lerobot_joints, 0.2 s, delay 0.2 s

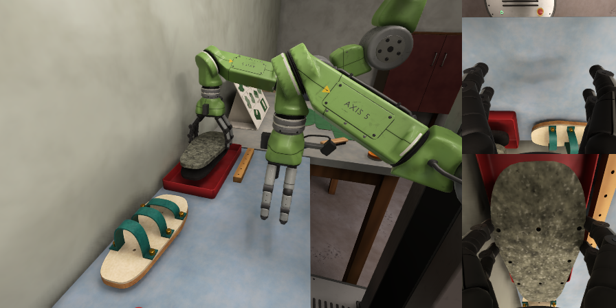R joints -4 4 48 48 139 124 -38, 553 -155 872, 0 5 -100, -100 2 0, 110, tips 18 -63 147, 18 63 147, -18 65 147, -18 -65 147. L joints -20 -43 48 110 63 -151 -9, 296 119 902, 0 0 -100, 3 100 0, 126, tips 19 74 147, 18 -74 146, -18 -74 146, -18 74 147. Torso joints 762. Base. Camera 285 569 1224, 23 -85 -47, -96 -27 2
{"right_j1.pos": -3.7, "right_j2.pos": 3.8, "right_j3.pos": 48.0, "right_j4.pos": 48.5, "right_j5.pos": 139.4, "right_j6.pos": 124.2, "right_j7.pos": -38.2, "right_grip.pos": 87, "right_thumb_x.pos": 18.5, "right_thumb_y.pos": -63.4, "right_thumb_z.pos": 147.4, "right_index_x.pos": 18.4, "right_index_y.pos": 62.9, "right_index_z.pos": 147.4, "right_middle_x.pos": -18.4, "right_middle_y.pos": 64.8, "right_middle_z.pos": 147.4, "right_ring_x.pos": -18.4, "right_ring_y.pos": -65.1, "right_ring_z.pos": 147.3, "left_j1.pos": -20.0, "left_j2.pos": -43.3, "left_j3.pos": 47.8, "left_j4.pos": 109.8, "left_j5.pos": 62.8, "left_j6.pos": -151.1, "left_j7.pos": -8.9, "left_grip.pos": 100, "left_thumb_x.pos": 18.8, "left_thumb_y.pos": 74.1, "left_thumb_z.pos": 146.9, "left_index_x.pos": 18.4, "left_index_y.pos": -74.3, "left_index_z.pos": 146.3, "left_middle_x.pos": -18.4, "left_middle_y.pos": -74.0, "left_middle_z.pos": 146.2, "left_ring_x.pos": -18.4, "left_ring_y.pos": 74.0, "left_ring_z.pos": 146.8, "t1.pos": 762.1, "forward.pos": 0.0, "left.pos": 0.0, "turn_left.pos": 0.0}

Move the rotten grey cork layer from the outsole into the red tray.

{"right_j1.pos": -3.9, "right_j2.pos": 2.2, "right_j3.pos": 49.4, "right_j4.pos": 49.4, "right_j5.pos": 140.3, "right_j6.pos": 124.6, "right_j7.pos": -42.3, "right_grip.pos": 76, "right_thumb_x.pos": 18.3, "right_thumb_y.pos": -33.0, "right_thumb_z.pos": 148.4, "right_index_x.pos": 19.4, "right_index_y.pos": 13.6, "right_index_z.pos": 145.3, "right_middle_x.pos": -17.4, "right_middle_y.pos": 16.2, "right_middle_z.pos": 146.4, "right_ring_x.pos": -17.4, "right_ring_y.pos": -16.7, "right_ring_z.pos": 146.2, "left_j1.pos": -20.1, "left_j2.pos": -43.3, "left_j3.pos": 47.7, "left_j4.pos": 109.9, "left_j5.pos": 62.8, "left_j6.pos": -151.1, "left_j7.pos": -8.9, "left_grip.pos": 92, "left_thumb_x.pos": 18.8, "left_thumb_y.pos": 67.3, "left_thumb_z.pos": 148.1, "left_index_x.pos": 18.4, "left_index_y.pos": -67.7, "left_index_z.pos": 148.7, "left_middle_x.pos": -18.4, "left_middle_y.pos": -67.1, "left_middle_z.pos": 148.6, "left_ring_x.pos": -18.4, "left_ring_y.pos": 68.1, "left_ring_z.pos": 148.1, "t1.pos": 762.2, "forward.pos": 0.1, "left.pos": -0.2, "turn_left.pos": 0.0}
